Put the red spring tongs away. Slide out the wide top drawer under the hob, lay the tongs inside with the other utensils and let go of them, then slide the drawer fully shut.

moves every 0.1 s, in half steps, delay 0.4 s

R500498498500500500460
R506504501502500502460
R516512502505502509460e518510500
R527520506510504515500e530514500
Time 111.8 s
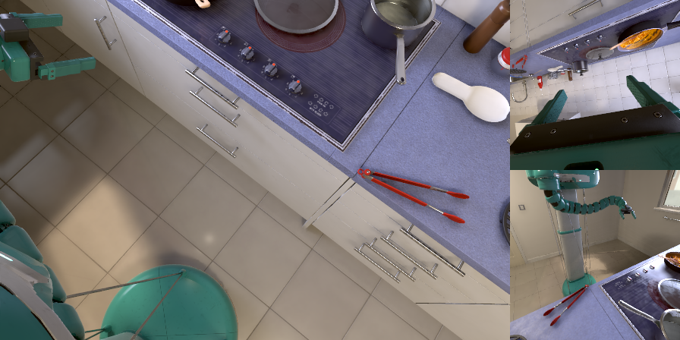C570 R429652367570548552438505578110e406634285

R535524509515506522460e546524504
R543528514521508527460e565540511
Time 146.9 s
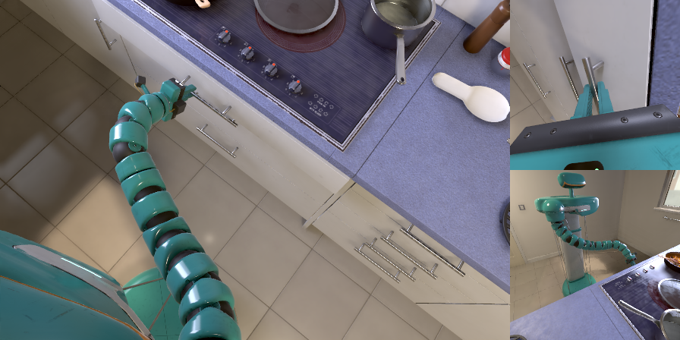C570 R471757406552556565534417544012e454719311

R499496506
R501496508
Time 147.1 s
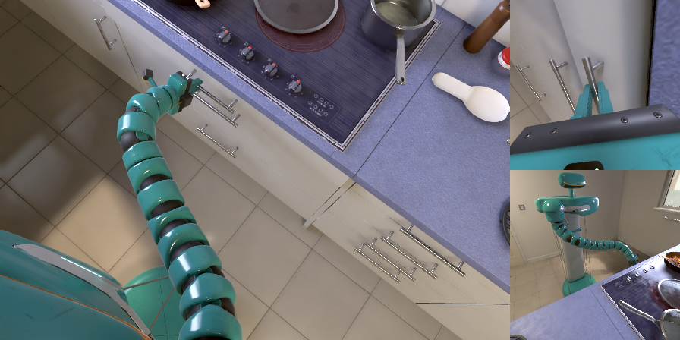C570 R475757411552556565534417544012e457716316

R503496508
hold
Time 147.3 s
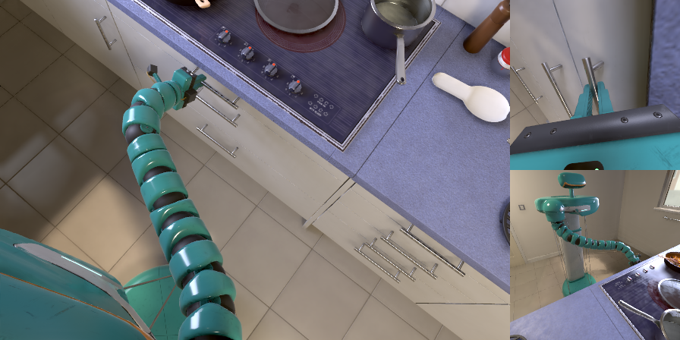C570 R477757414552556565534417544011e459714319

R503496508502498500500
hold
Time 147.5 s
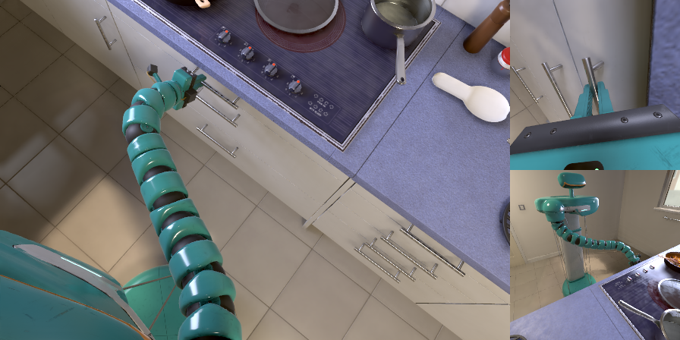C570 R477757414552556565534417544012e459713319

hold
R500500500500500500500
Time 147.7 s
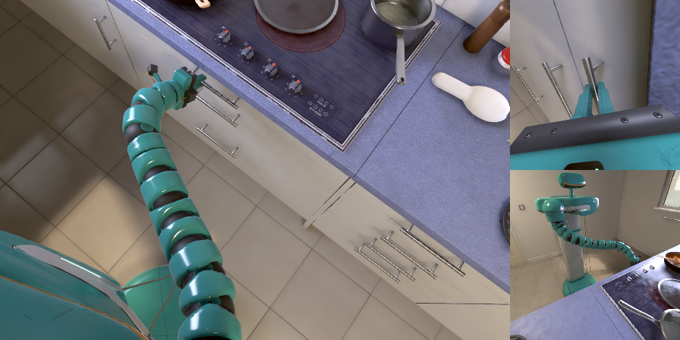C570 R477757414552556565535417544012e459713320

hold
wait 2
R500498498
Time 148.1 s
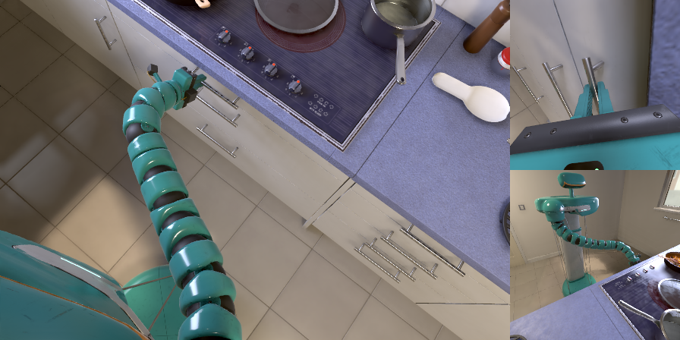C570 R477757414551557565535418545012e459713320

hold
hold
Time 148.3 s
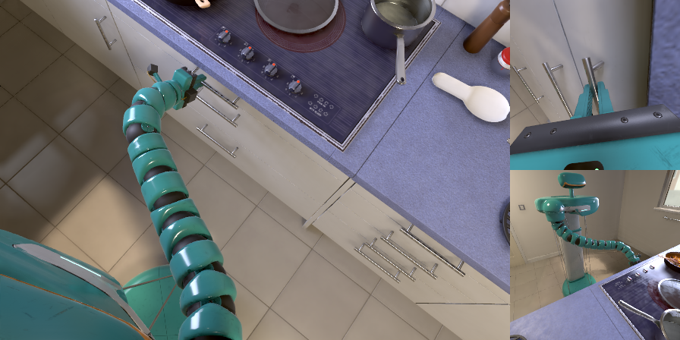C570 R477757414551557565535418545012e459713319

hold
R500498498500500500538
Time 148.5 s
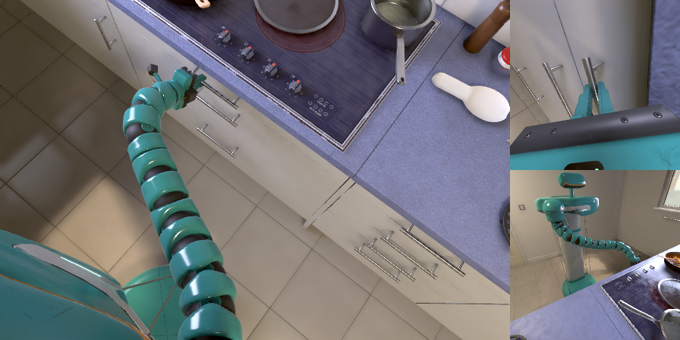C570 R477757414551557564535418545012e459713319

hold
hold
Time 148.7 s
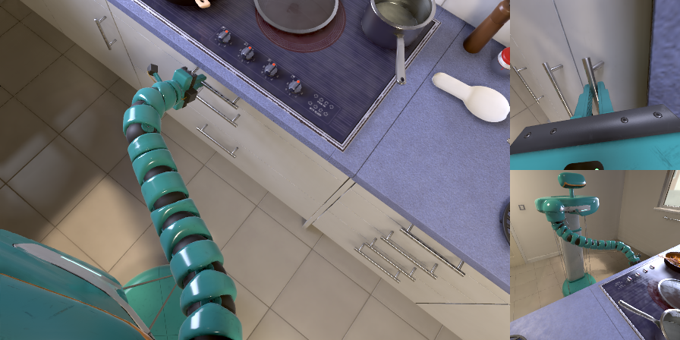C570 R477757414551557564535418545012e459713319

hold
hold
hold
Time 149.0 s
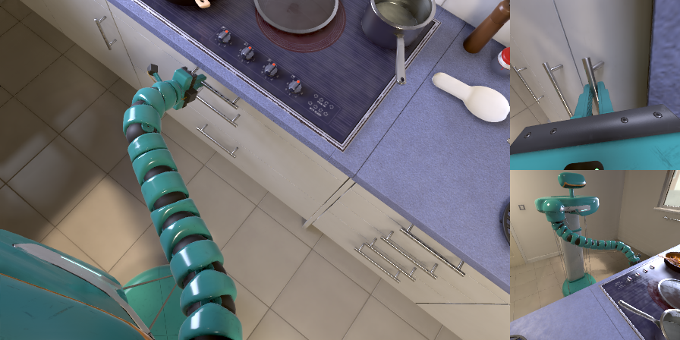C570 R477757414551557564535418545012e459713319

R494498497
R487492490502498498500
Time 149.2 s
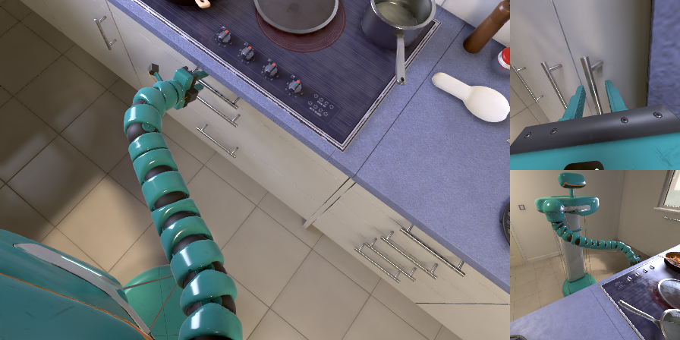C570 R477757414551557564535418545047e459713319

R477486479
R463480457
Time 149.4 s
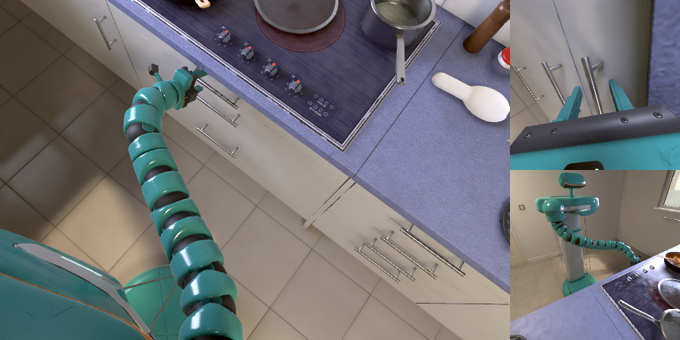C570 R477757414551557564535418545050e459713319

R453474441
R448472435
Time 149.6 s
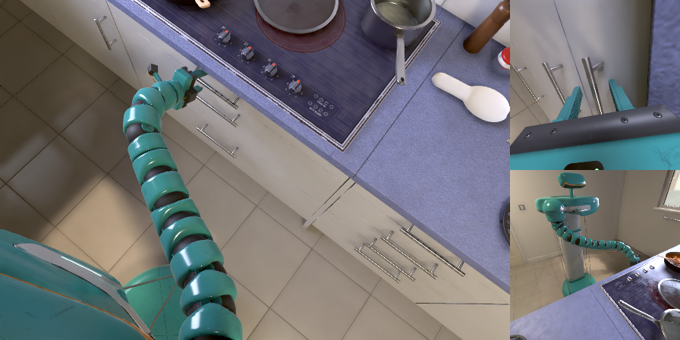C570 R476757414551557565535418545050e459713319

R452474437
R463480447
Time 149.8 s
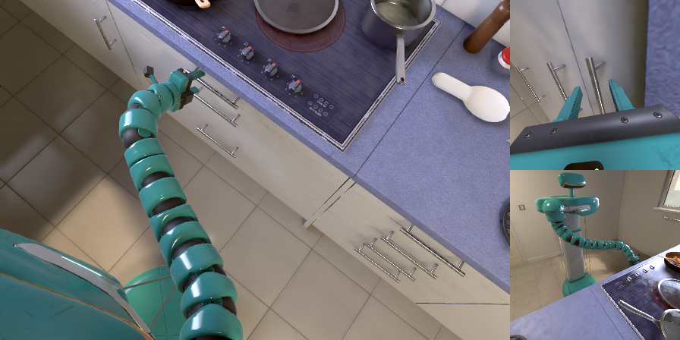C570 R474756411551556565534417545050e457715316

R471484462
R487490480
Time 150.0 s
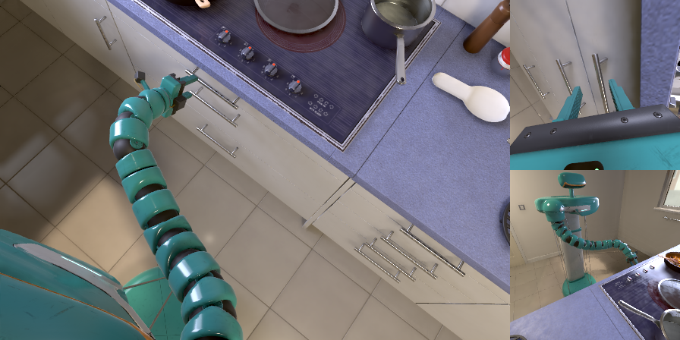C570 R468753404550556566535417545050e453718310

hold
R498500498
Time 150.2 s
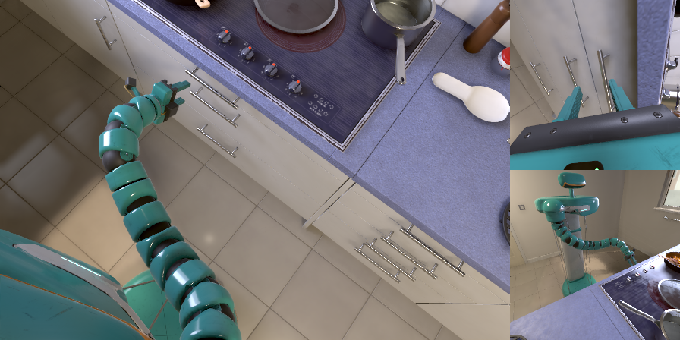C570 R463750398550556566535417545050e448720304

hold
hold
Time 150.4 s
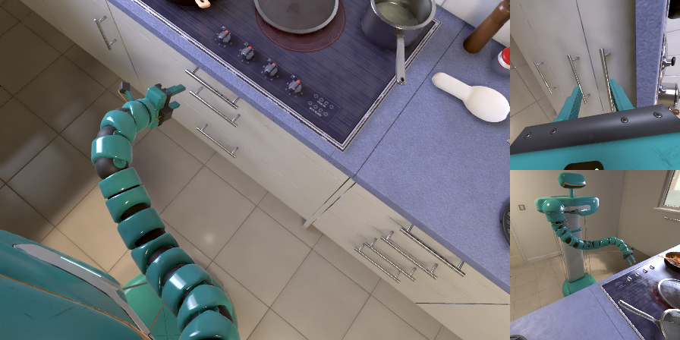C570 R461749395550556566534417544050e445721300

hold
hold
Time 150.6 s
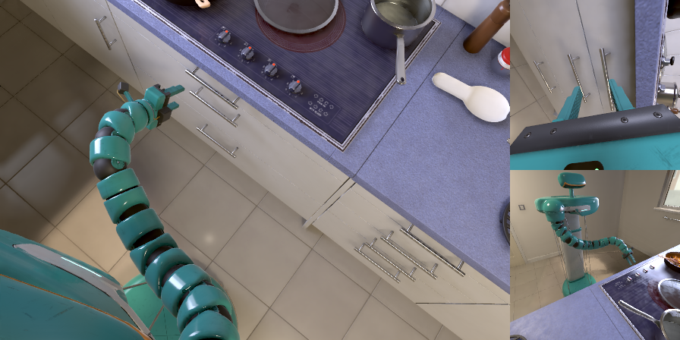C570 R461749395551556565534417544050e444721300

hold
hold
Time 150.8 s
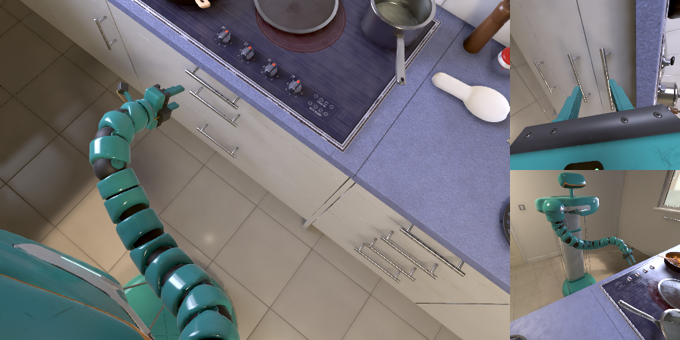C570 R461749394551556565534417544050e444721300

hold
hold
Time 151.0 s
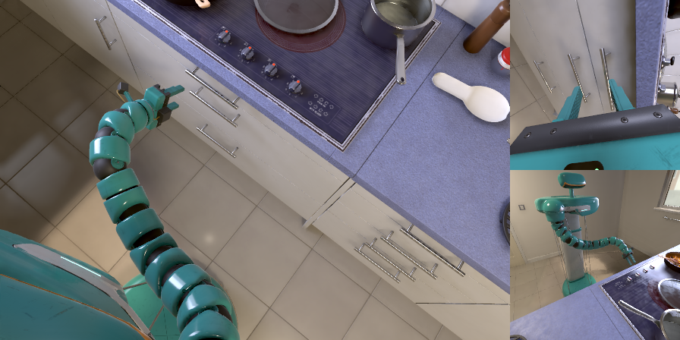C570 R461749394551556565534417544050e444721300

hold
hold
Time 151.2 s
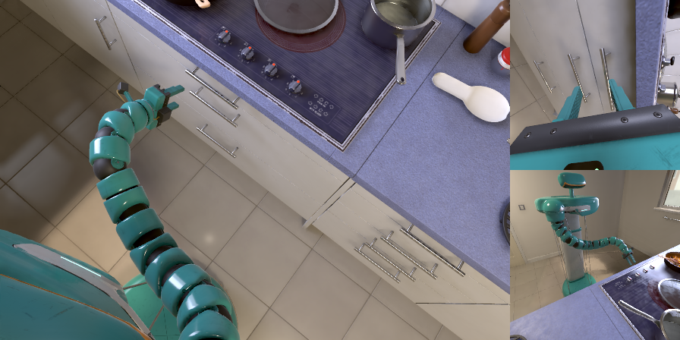C570 R461749394551556565534417544050e444721300

hold
hold
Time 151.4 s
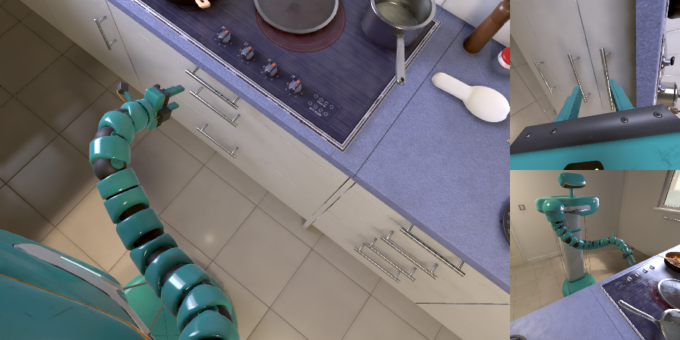C570 R461749394551556565534417544050e444721300

done
